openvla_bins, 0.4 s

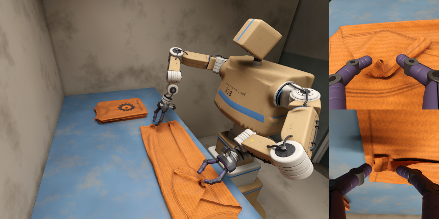R -57 77 1144, -43 85 29, 34 45 -82, 35, tips 0 -26 146, 0 26 147. L 166 282 766, -87 47 -11, -35 -46 82, 35, tips 0 26 146, 0 -25 146. Base. Camera 662, 4 -88 -47

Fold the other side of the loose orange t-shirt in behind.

141 108 123 144 148 89 71 128 128 128 128 128 128 124 116 121 131 133 121 69 128 128 128 128 128 128 128 128 128
